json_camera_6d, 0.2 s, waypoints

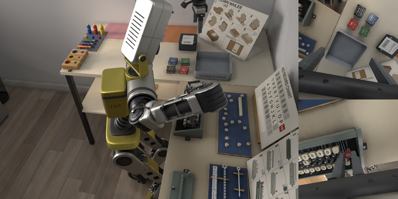R 209 102 1290, 7 72 69, -20 68 -70, 16. L 265 -408 1468, 7 72 69, -7 -68 73, 110. Base. Camera 1051, -7 -72 -69
{"right": {"position": [0.209, 0.102, 1.290], "rotation": [0.977, 0.091, -0.192, -0.201, 0.684, -0.701], "gripper": 0.016}, "left": {"position": [0.265, -0.408, 1.468], "rotation": [-0.995, 0.101, -0.007, -0.075, -0.684, 0.725], "gripper": 0.110}, "base": [0.000, 0.000, 0.000]}

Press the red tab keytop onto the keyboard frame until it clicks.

{"right": {"position": [0.208, 0.115, 1.303], "rotation": [0.977, 0.091, -0.192, -0.201, 0.684, -0.701], "gripper": 0.000}, "left": {"position": [0.265, -0.408, 1.468], "rotation": [-0.995, 0.101, -0.007, -0.075, -0.684, 0.725], "gripper": 0.110}, "base": [0.000, 0.000, 0.000]}
